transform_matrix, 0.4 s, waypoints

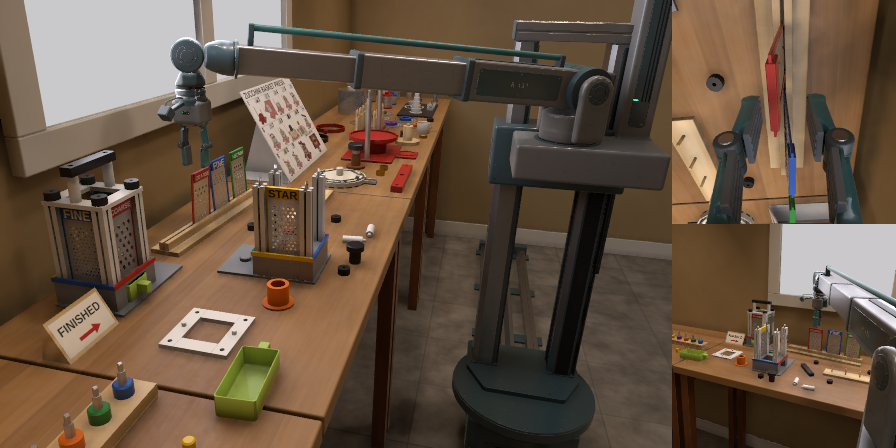R 458 -840 174, 0 0 -100, -7 -100 0, 34. Base. Camera 1564 -239 508, -90 -22 -37, -24 97 2
matrix: 0.998 -0.069 0.002 0.458 -0.069 -0.998 0.003 -0.840 0.002 -0.003 -1.000 0.174; gripper: 0.034
base: 0.000 0.000 0.000

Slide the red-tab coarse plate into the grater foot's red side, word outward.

matrix: 0.998 -0.070 0.002 0.457 -0.070 -0.998 0.003 -0.839 0.002 -0.003 -1.000 0.147
